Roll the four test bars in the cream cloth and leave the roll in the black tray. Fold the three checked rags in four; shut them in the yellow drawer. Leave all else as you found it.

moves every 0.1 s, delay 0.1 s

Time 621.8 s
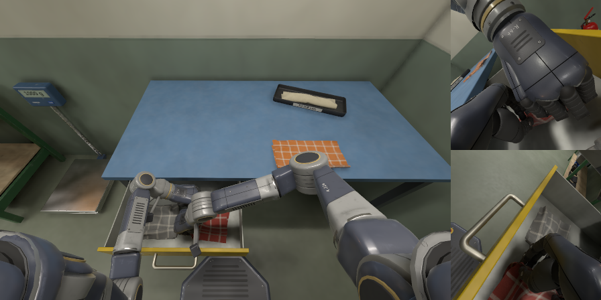C552 R469674288523597499403523500000t516544621i520559625m504558625r487554622l472556609e556598308 L470674312523597500403523501000t517457622i521442625m504442624r487447622l472445609e438633240 E500552

R494503499 L494503499500500499500
R498501499500500500500
hold
hold
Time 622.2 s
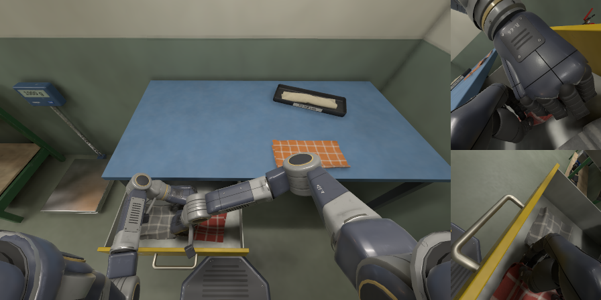C552 R467676288524597500403524500000t516544621i520559625m504558625r487554622l472556609e553598307 L467676312525597500403525500000t517457622i521442625m504442624r487447622l472445609e437633241 E500552

hold
hold
L502500499
R501500500
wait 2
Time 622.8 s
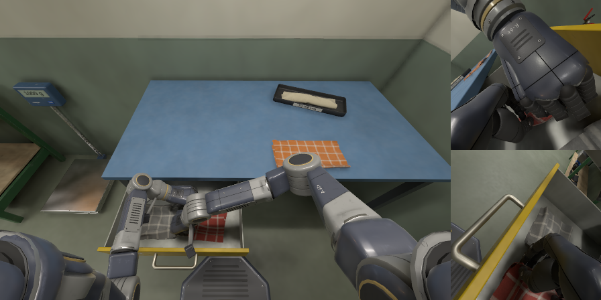C552 R467676288524597500403524500000t516544621i520559625m504558625r487554622l472556609e553598307 L467676312525597500403525501000t517457622i521442625m504442624r487447622l472445609e437633241 E500552

R501499499
hold
Rt500507497i500493497m500497498r500502500l500502500 L501499499500500501500t500491497i499509497m500503499r500499500l500498500
R500499499500500501500t500496501i500501500m500504500r500508500l500508500 L500498500500500502500t499503500i500500499m500496500r500491500l499492501
R500499499500500502500t499482503i500510501m500512501r500514500l499514500 Lt498517502i500490500m500488500r500487500l499485501
Rt499478503i500513501m500513501r500516500l500514500 Lt498521502i500486500m500487500r500484500l500484500
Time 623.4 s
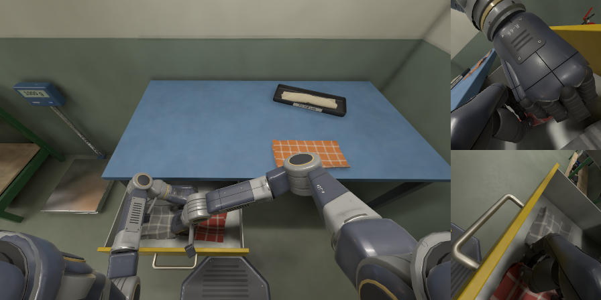C552 R467676288524597500403524500001t516544621i521559625m504559625r487557622l472559609e553598307 L467676312523597500403523501001t517457622i521442625m504441625r487444622l472442609e437633241 E500552

Rt499482502i500511500l500511500 Lt499518502m500490501r500488500
Lt500509501l501494499
Rt500497500
hold
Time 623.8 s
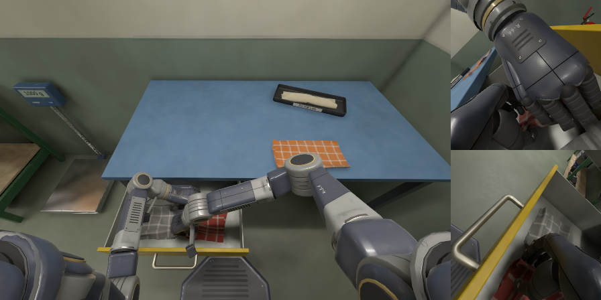C552 R467676288522597500403522500035t515522624i521572625m504572626r487572622l472574610e554599307 L467676312523597500403523500035t515478624i521428625m504428625r487428622l472427609e437632241 E500552

hold
R500497499t500499500m500501499 L501498498500500501500m500499500l500499500
R500495499500500501500i500501500r500501500l500501500e502496502 L500496498500500502500i500499500r500499500
R501493499500500502500m500501500e503496503 L500493499500500502500
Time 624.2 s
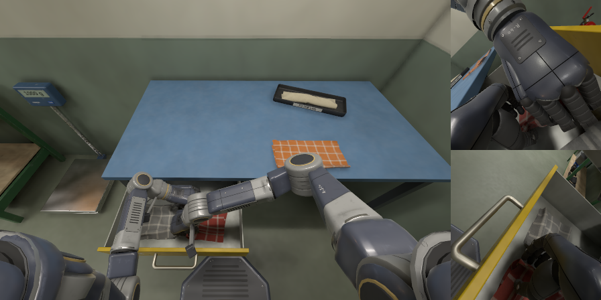C552 R466675288522597500403522500036t515521624i521573625m504572625r487573622l472575610e554599307 L467675312522598500402522500037t515479624i521428625m504427625r487427622l472425609e437633241 E500552

R501491500500500502500t500499500m500501500l500501500e505497502 L501490499t500501500i500499500m500499500l500499500
R501489500500500502500e505497502 L501488499500500502500
R501488499t500499500i500501500m500501500r501501500l500501500e504496502 L501487499i500499500m500499500r500499500l500499500
R501487499500500502500t500499500e504495502 L501487499500500502500t500501500l500499500
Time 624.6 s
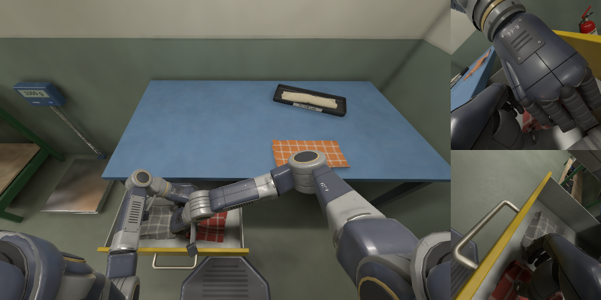C552 R467671288519598500402519500038t515520624i521573625m504573625r487574622l472576610e555597308 L467671312519598500402519500039t515480624i521427625m504426626r487426622l472424609e437632241 E500552

R500484499t500499500m500501500r500501500l500501500 L500485499500500502500t500501500i500499500m500499500l500499500
R501481499501500503500t500499500 L501482499500500503500
R502478499500500505500t500499500i500501500m500501500r500501500l500501500 L502478499500500505500t500501500i500499500m500499500r501499500l500499500
R503474499500500506500 L503473499500500506500
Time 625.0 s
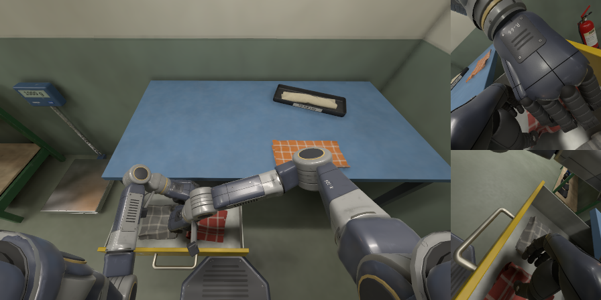C552 R467664288515599500401515501040t515519624i521574625m504574625r487575622l472577610e558595309 L467664312515599500401515500040t515481624i521426625m504425626r487425622l472423609e435632242 E500552

R504469499500500506500t500499500i500501500m500501500r500501500l500501500 L503469499500500506500t500501500i500499500m500499500r500499500l500499500
R504467500500500506500e513488504 L504467499500500505500
R504468500500500505500t500498500i500501500m500501500r500501500l500501500 L504467500500500505500t500501500i500499500m500499500r500499500l500499500
R504470500500500505500 L504470500500500506500t500501500
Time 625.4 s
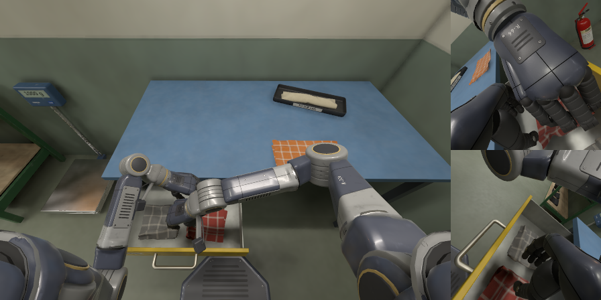C552 R467650288506600500400506501042t515519624i521575625m504575625r487576622l472578610e565591310 L468650312506600500400506500042t515482624i521425625m504424626r487424622l472422609e427630246 E500552

R505473501500500505500 L505474501500500505500
R508477504500499503500 L507477505500500503500
R510479510 L510479510
R514480518e517480503 L514481519
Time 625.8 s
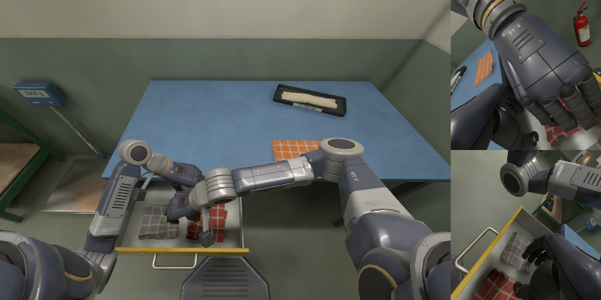C552 R470639290500600500400500500044t515517624i521576625m504576625r488576622l472578610e571587311 L470639314500600500400500500043t515482624i521424625m504424626r488424622l472422609e419626256 E500552

R517481525 L517482526
R520483530 L520483531
R521486532 L521485533501499499500
R521489531 L521489532e502479536
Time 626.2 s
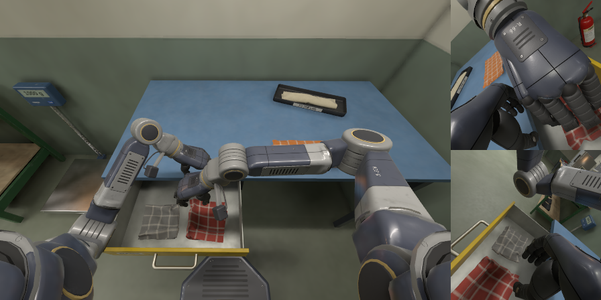C552 R478631302500600500400500500044t515517624i521576625m504576625r488576622l472578610e580580310 L478631326500600499400500500044t515482624i521424625m504424626r488424622l472422609e415619273 E500552

R521493530 L520493530
R519496528 L519496528
R518499526 L518499527
R518500525e511499494 L517500526
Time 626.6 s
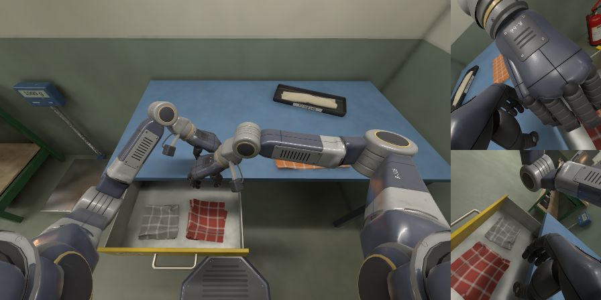C552 R486628315500600500400500500044t515517624i521576625m504576625r488576622l472578610e588577307 L486629340500600500400500500044t515482624i521424625m504424626r488424622l472422609e417611287 E500552

R517500524e509499495 L517500526
R517500524e508501495 L517500525
R518501524e506503495 L517500525
R518501525e505503496 L518500526
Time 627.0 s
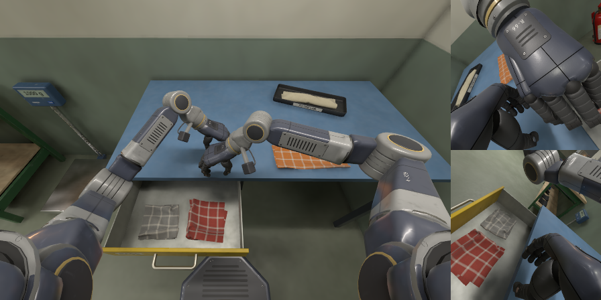C552 R494629327500600500400500500044t515517624i521576625m504576625r488576622l472578610e592577304 L494629352500600500400500500044t515482624i521424625m504424626r488424622l472422609e423604297 E500552

R517501525e503503497 L518501526
R517502525e502502498 L518502525
R518503524e501503498 L517502525
R517503524e500503499 L517503525
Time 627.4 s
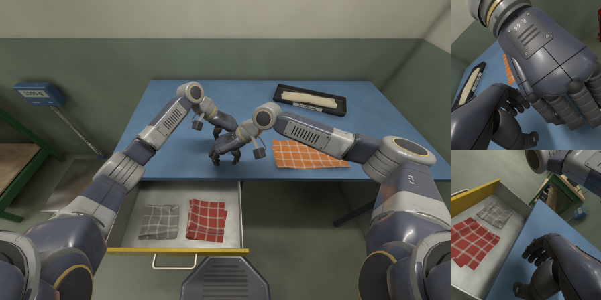C552 R502630338500600500400500500044t515517624i521576625m504576625r488576622l472578610e594578303 L502630364500600500400500500044t515482624i521424625m504424626r488424622l472422609e432597305 E500552

R516503522e499502500 L516503523
R510502513e498501501 L510502513
hold
L499499499
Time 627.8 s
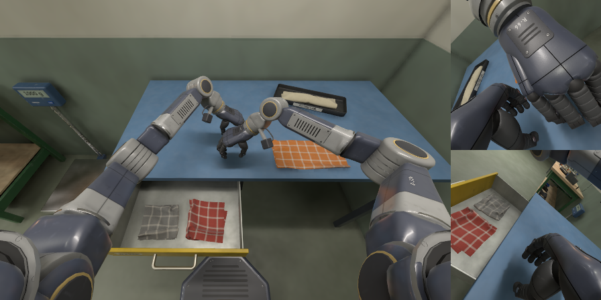C552 R507631346500600500400500500044t515517624i521576625m504576625r488576622l472578610e594579302 L508631372500600500400500500044t515482624i521424625m504424626r488424622l472422609e441590310 E500552

L498499498
hold
hold
L499500499
R499500499 L498500499
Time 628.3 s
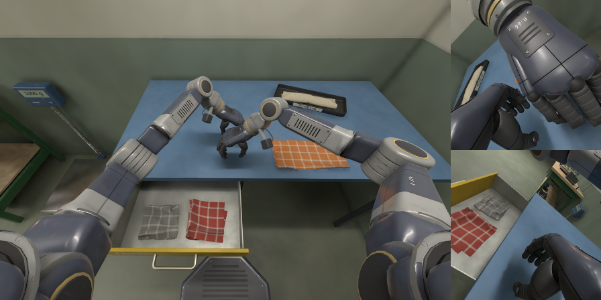C552 R507631346500600500400500500044t515517624i521576625m504576625r488576622l472578610e594579302 L508631372501600500400501500044t515482624i521424625m504424626r488424622l472422609e441590310 E500552

hold
hold
R499499499
hold
B500498500
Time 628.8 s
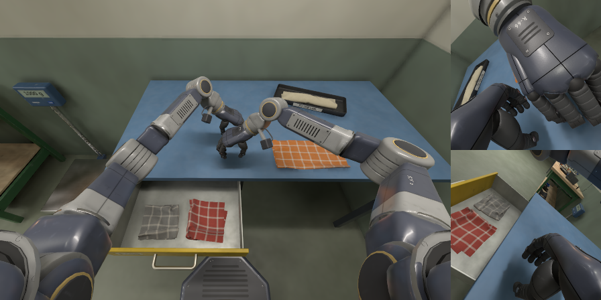C552 R507631346500600500400500500044t515517624i521576625m504576625r488576622l472578610e594579302 L507631372501600500400501500044t515482624i521424625m504424626r488424622l472422609e441590310 E500552

B500490500
L500499498500501501500 B500480500
B500470500
B500460500
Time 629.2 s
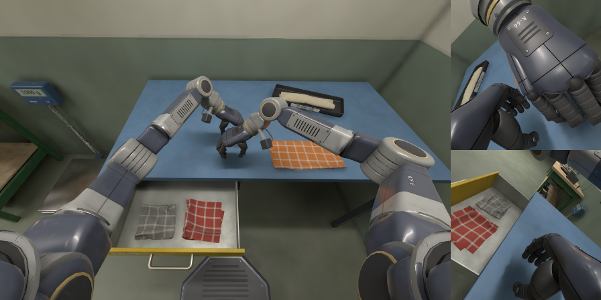C552 R508631346501600500400501500044t515517624i521576625m504576625r488576622l472578610e594579302 L508631372500600500400500500044t515482624i521424625m504424626r488424622l472422609e442590311 E500552

L504499499 B500452500
B500446501
B500442501
B501439500
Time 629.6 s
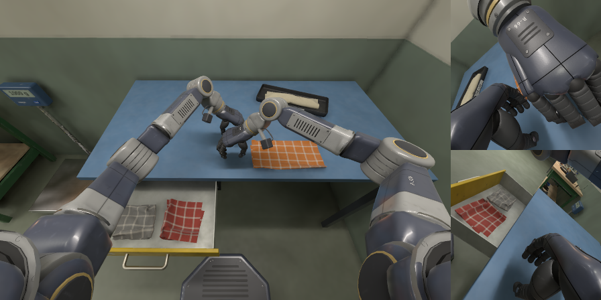C552 R507631346500600500400500500044t515517624i521576625m504576625r488576622l472578610e591579302 L507631372500600500400500501044t515482624i521424625m504424626r488424622l472422609e439590311 E500552

B501438500
B500438500
B500440501
B500445501
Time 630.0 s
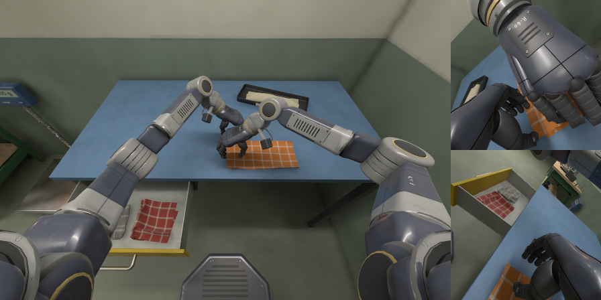C552 R507631346500600500400500500044t515517624i521576625m504576625r488576622l472578610e590579302 L507631372500600500400500500044t515482624i521424625m504424626r488424622l472422609e438590310 E500552

B500451500
B500458500
B500466500
B500475500
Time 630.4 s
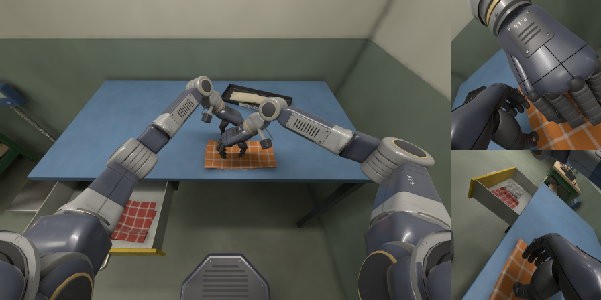C552 R506631346500600500400500500044t515517624i521576625m504576625r488576622l472578610e591579302 L507631372499600500400499500044t515482624i521424625m504424626r488424622l472422609e439590311 E500552

B500485500
hold
hold
R499506499500500500500 L498506499 B500500500
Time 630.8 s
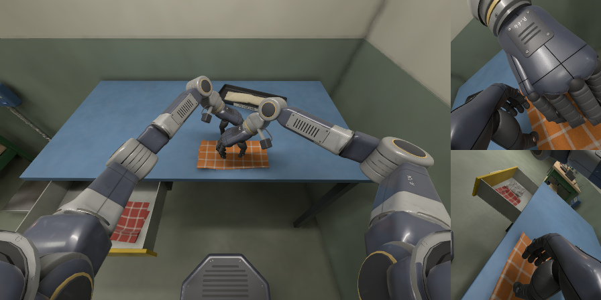C552 R506631346500600500400500500044t515517624i521576625m504576625r488576622l472578610e593579302 L506631372499600500400499500044t515482624i521424625m504424626r488424622l472422609e440590311 E500552

R502513499 L501513499500500499500
R505516500500501501500 L505516499
R505516500 L504516499500500499500
R503516500 L502515499
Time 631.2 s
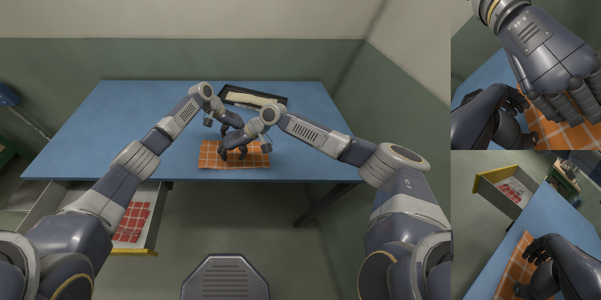C552 R508637346499600500400499500044t515517624i521576625m504576625r488576622l472578610e594582301 L508637372501600500400501501044t515482624i521424625m504424626r488424622l472422609e443592310 E500552

R501514500500500501500 L500514499
R500508499 L500508499501500499500
hold
hold
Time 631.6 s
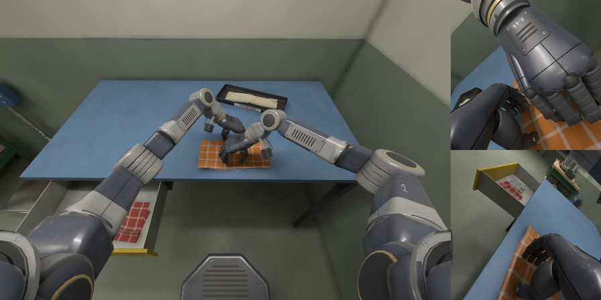C552 R509642346498600500400498501044t515517624i521576625m504576625r488576622l472578610e594586299 L509642373502600500400502501044t515482624i521424625m504424626r488424622l472422609e444594309 E500552

hold
R499500499
hold
hold
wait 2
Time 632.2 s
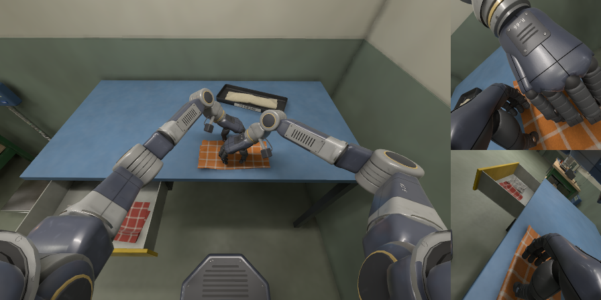C552 R508642346498600500400498501044t515517624i521576625m504576625r488576622l472578610e594586299 L509642373502600500400502501044t515482624i521424625m504424626r488424622l472422609e444594309 E500552

R500502499 L499501499
R500504499 L499504499
R500505499e499499501 L500506498
R500506499 L500505498
R499505499 L500505499500500500500
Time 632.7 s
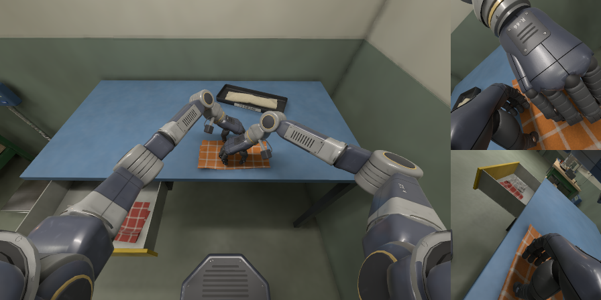C552 R509644346498600500400498500044t515517624i521576625m504576625r488576622l472578610e594587299 L509644373502600500400502501044t515482624i521424625m504424626r488424622l472422609e445594309 E500552

R499506498 L499505499
R500506499 L499505498
R500505499 L500505498
L500503499
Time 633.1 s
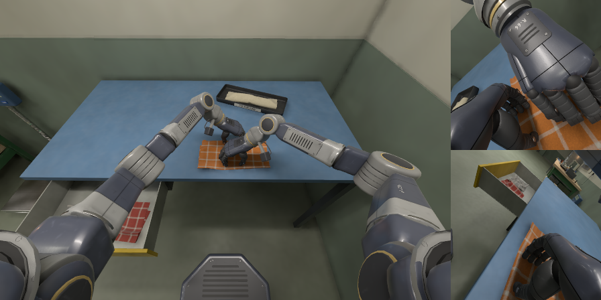C552 R509646346498600500400498501044t515517624i521576625m504576625r488576622l472578610e593588299 L509646373502600500400502501044t515482624i521424625m504424626r488424622l472422609e445595308 E500552

R500502499
hold
Rt501500500 Lt501500500
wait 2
Rt501504500i500499500r500495500l500495500 Lt500496500i500502500m500501500r500506500l500506500
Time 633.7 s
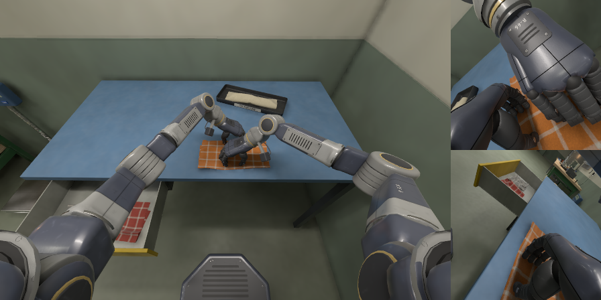C552 R509647347499600500400499501044t515517624i521576625m504576625r488576622l472578610e593588300 L509646373502600500400502500044t515483624i521424625m504424626r488424622l472422609e446594309 E500552

R500502499500500500500t501511499i500495500m500497500 L499503498t501488498i500506499m500504499
Rt502519497i500491499m500495499 Lt501481497i500509499m500505499
Rt501519496i500490498m500494499r500497500l500498500 Lt501480496i500510499m500506499r500503500l500503500
R499502499500500501500t501515496i500491498m500494499r500496500l500496500 Lt501486497i500508499m500506499r500503500l500503500
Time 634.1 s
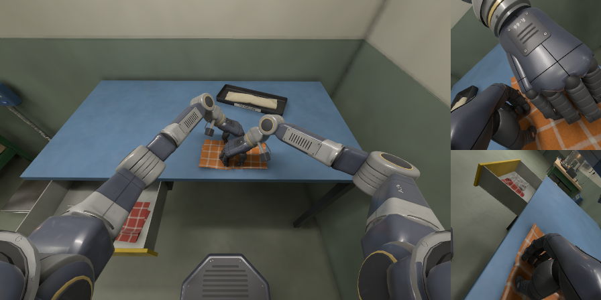C552 R509647347499600500400499501026t516530622i521570625m504572624r488571622l472573610e593588300 L509647373502600500400502501025t516469622i521431624m504428624r488429622l472427609e446595309 E500552

Rt501509498i500493499m500495500r500495500l500495500 L499501498500500499500t501491498i499507499m500506500r500505500l500505500
Ri500494499m500496500r500495500l500495500 Lt500494499i499506499m500506500r500505500l500505500
Rt500504500i500495500m500496500r500496500l500496500 Lt500495499i500506499m500505500r500505500l500505500
R500500498500500501500t500504499i500495499m500496500r500496500l500496500 Lt500496499i500505499m500504500r500505500l501505500
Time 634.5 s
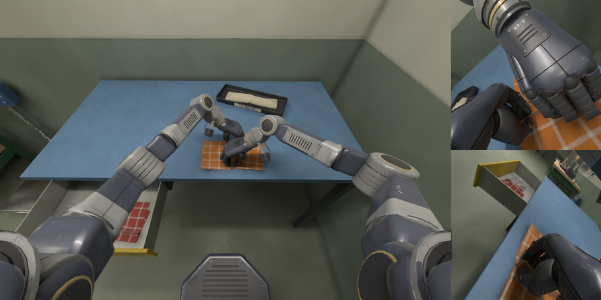C552 R508647347498600500400498501008t517541620i521562623m504566624r488566622l472568610e593589299 L509647373503600500400503501005t516458620i520439623m504436624r488435622l472433609e445595308 E500552

Rt500505499i500495499r500496500l500496500 Lt500496499i500505499m500504500r500505500l501505500
Rt500506498i500494499m500496500r500496500l500496500 L499501499500500499500t500495499i500505499
Li500505499m500503500r500503499l500503500
R500501499500500501500t501507498m500496500l500498500 Lt501494498i500506498m500504499l500502500
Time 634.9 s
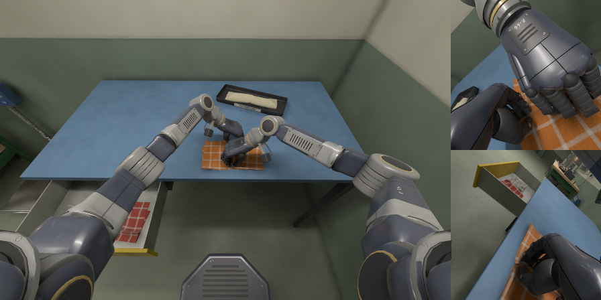C552 R508647347497600500400497501006t516541621i521560624m504563624r488561622l472563610e593589299 L509647373504600500400504501001t516456620i521441624m504439624r488440622l473438609e445595308 E500552

Rt501508497i500494498m500496499r500498500l500498500 Lt501494498i500507498r500502500l500502500
Rt501509497m500496499 L499501499500500499500t500493498m500504499r500502500l500502500
Ri500493498m500495499r500498500l500498500
R500501499500500501500 Lt500492497i499508498m500504499r500502500
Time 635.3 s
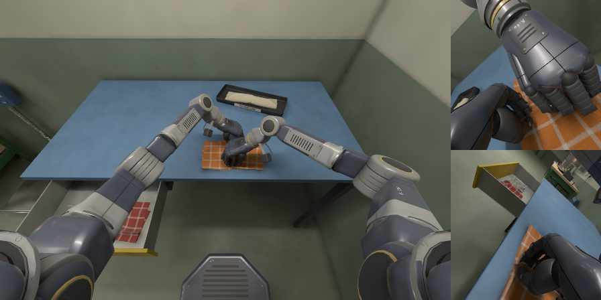C552 R508647347496600500400496501005t516541621i521560624m504562624r488559622l472561610e593590298 L509647373505600500400505501000t517456621i521441624m504440624r488443622l473441609e445596308 E500552

L499501499500500499500l500501500
R500501499500500501500t501510497i499493498r500498499 Lm500505499
R500501499 L498502499i500509497r500501500l500502500
Rm500495499l500499500 Lt501491496r500501500
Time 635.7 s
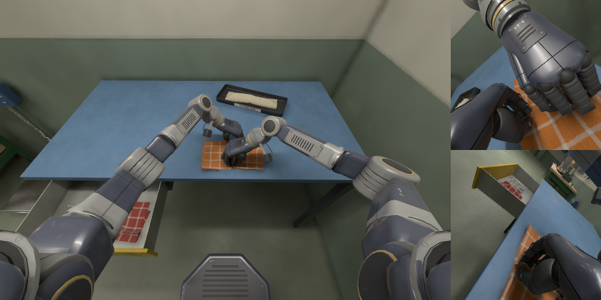C552 R509647347494600500400494501005t516541621i521559624m504562625r488558622l472560610e594590298 L509647373507600500400507501000t516456621i521441625m504441625r488444622l473442609e445596308 E500552

Rt501511496i500492498r500498500 Lm500505498r500501500
Rm500494499l500499500
Ri500491497m501494498l500499500 Li499509497
Rr500498499l500499500
L499501499500500500500
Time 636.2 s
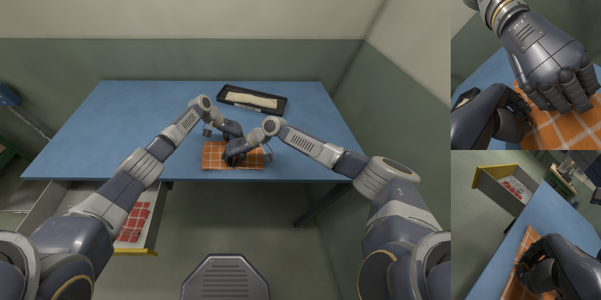C552 R509647347494600500400494501002t517542622i521558624m504559624r487557622l472558610e594590298 L509647373507600500400507501000t516456621i521441625m504442625r488445622l473444609e445596308 E500552

Rl500499500 Lr500501500
Rr500498500
R500499498 L498499499i500510497
R500496498t500511496m500496499 L498496499
R499493498 L499493500t501490497
R499490498500500501500 L500490499l500501500
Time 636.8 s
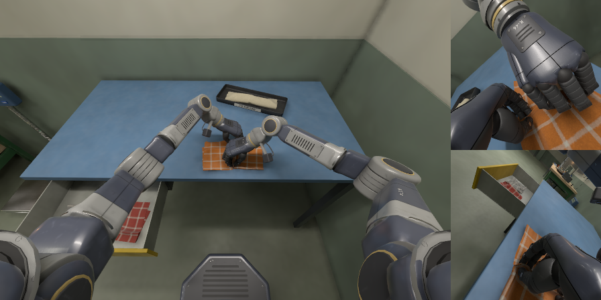C552 R509646347494600500400494501001t516542622i521558624m504558624r487556622l472557610e594590297 L509646372507600500400507501000t517457621i521442625m504442625r488446622l473444609e444596308 E500552

R500488499i499491497l500499500 L499488499t500489496m501505498r500501500
R500487499r500499500 L499487498i499511496l500501500
R499486499500500499500t501512495m500496498 L500486498l500501500
R499485499r500499500e500489506 L500485498
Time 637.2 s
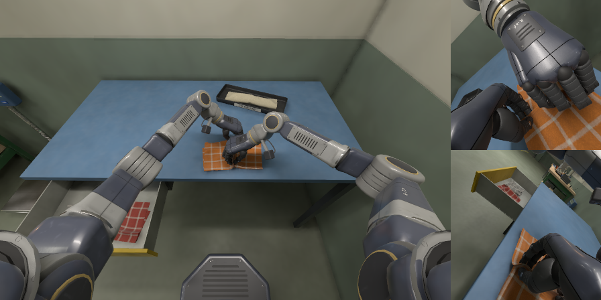C552 R509642346493600500400493501001t516542622i521558625m504558625r487555622l472556610e595589297 L508642373507600500400507501000t517456622i521441625m504443625r488447622l472445609e443595308 E500552

R499482498500500499500e501487506 L500482498500500501500
R499480498500500499500e501488505 L499479498
R499478498500500499500 L499477498500500501500
R499477497500500499500 L499477497
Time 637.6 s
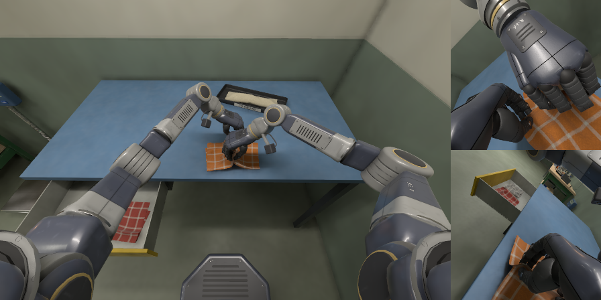C552 R509634346495600500400495500001t516542622i521558625m504558624r487554622l472556610e596583299 L509634372506600500400506501000t517456622i521441625m504443625r488447622l472445609e442593309 E500552

R499477497500500499500 L500477497500500501500e498488506
R499478497500500499500 L500478497
R499478496500500499500 L499478496500500501500
R499478495500500498500e501485504 L499478495499500502500
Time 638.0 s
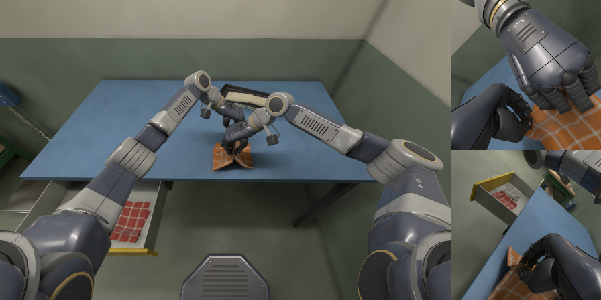C552 R508624345496600500400496501001t516542622i521558625m504558624r487554622l472556610e597578301 L509624372504600500400504501000t517456622i521441625m504443625r488447622l472445609e441589311 E500552

R499479495e501484504 L499478495
R498479493500500499500m500496499 L499479493500500501500
R498479492500500499500 L498479492
R498478491500500499500 L498478491500500501500
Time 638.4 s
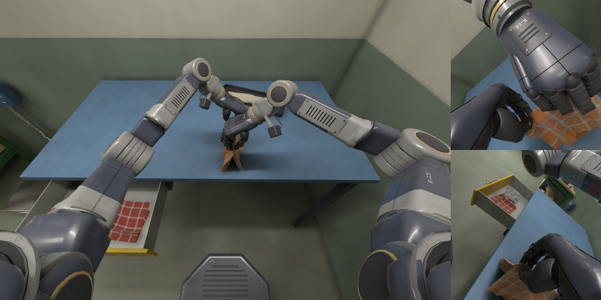C552 R508615343498600500400498501001t516542622i521558625m504558624r487554622l472556610e597572302 L508615370502600500400502501000t517456622i521441625m504443625r488447622l472445609e440586312 E500552

R498478491500500499500r500499500l500499500 L498478490500500501500
R498480491500500499500i500490497m500496498 L498480491500500501500
R498488494 L499488494500500501500
hold
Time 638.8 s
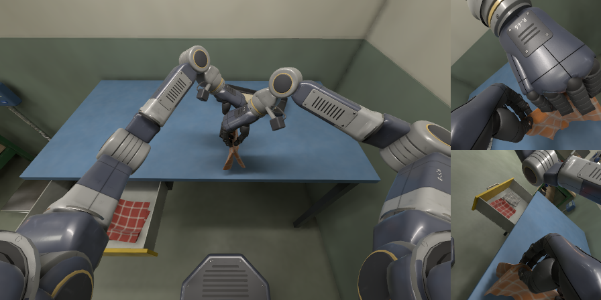C552 R507606340500600500400500501001t516542622i521558625m504558625r487554622l472556610e598567303 L507605366501600500400501501000t517456622i521441625m504443625r488447622l472445609e438583313 E500552

Rt501513495
R500500499
Rm501495499
hold
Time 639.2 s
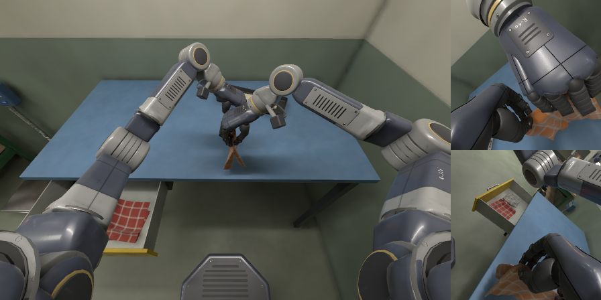C552 R507605340500600500400500501001t516542622i521558625m504558625r487554622l472555610e598567303 L507605366500600500400500500000t517456622i521441625m504443625r488447622l472445609e438583313 E500552

Rm500495498
R500499498t501514495i499490497r500499500l500499500 L499499499
hold
hold
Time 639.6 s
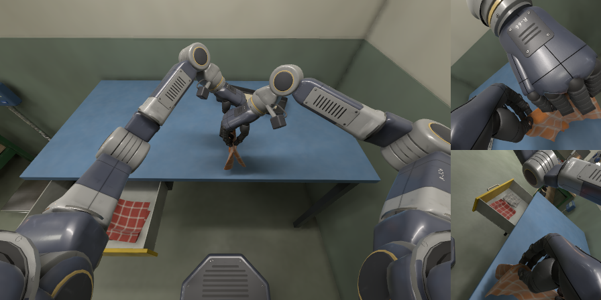C552 R507605340500600500400500501001t516542622i521558625m504557625r487554622l472555610e598567303 L507605366500600500400500500000t517456622i521441625m504443625r488447622l472445609e438583313 E500552

Rt501515494i499489496m501495498r500498499l500499500
Rm501494498
hold
hold
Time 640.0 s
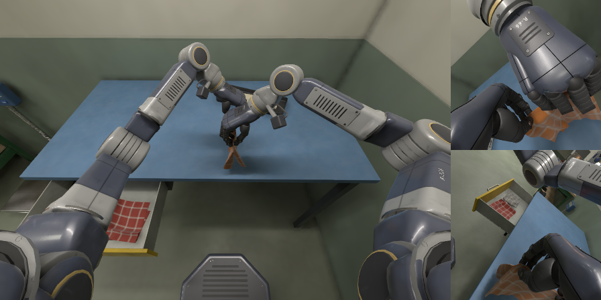C552 R507605339500600500400500501001t516542623i521558626m504557625r487553622l472554610e598567302 L507605366500600500400500500000t517456622i521441625m504443625r488447622l472445609e438583313 E500552

Ri500488496
hold
hold
Rl500499500
